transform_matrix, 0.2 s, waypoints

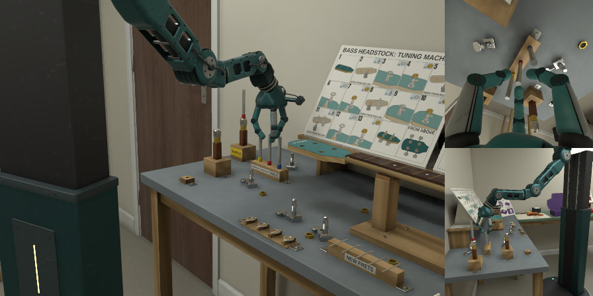R 672 -68 973, 6 3 -100, -92 39 -5, 32, tips 0 -24 152, 21 12 153, -21 12 153. Base. Camera -754 -760 1362, 82 50 -26, 52 -85 0
matrix: -0.392 -0.918 0.061 0.672 -0.919 0.394 0.026 -0.068 -0.048 -0.046 -0.998 0.973; gripper: 0.032; thumb: 0.000 -0.024 0.152; index: 0.021 0.012 0.153; middle: -0.021 0.012 0.153
base: 0.000 0.000 0.000

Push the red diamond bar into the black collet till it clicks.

matrix: -0.392 -0.918 0.063 0.671 -0.918 0.395 0.026 -0.067 -0.049 -0.048 -0.998 0.948; thumb: 0.000 -0.024 0.153; middle: -0.022 0.012 0.153
